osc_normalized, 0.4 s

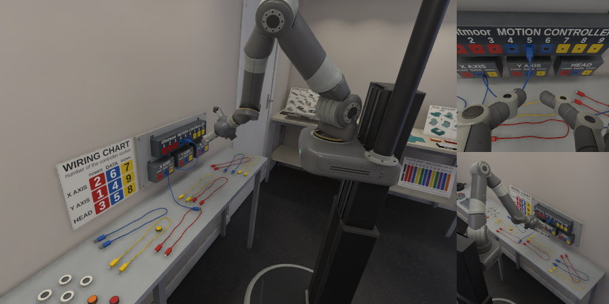R 577 -132 1093, 71 -24 -67, -32 -95 0, 19, tips 0 -22 176, 30 125 157, 0 20 178, -30 125 157. Base. Camera 250 907 1523, 19 -89 -41, -97 -23 6

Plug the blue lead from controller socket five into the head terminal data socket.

[-0.165, 0.163, -0.064, -0.303, 0.426, 0.383, 0.73, 0.000, 0.000, 0.000, 0.000, 0.000, 0.000, 0.000, 0.000, 0.000, 0.000, 0.000, 0.000, 0.000, 0.000, 0.000]
